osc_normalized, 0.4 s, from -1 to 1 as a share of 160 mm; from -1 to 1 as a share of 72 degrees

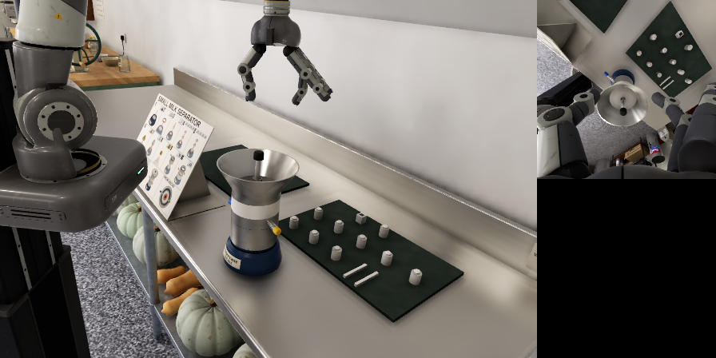R 429 284 399, 4 -1 -100, 99 -14 4, 89, tips 0 -57 176, 30 124 157, 0 55 178, -30 125 157. Base. Camera 489 -637 620, -6 90 -44, 99 9 6

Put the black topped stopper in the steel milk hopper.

done
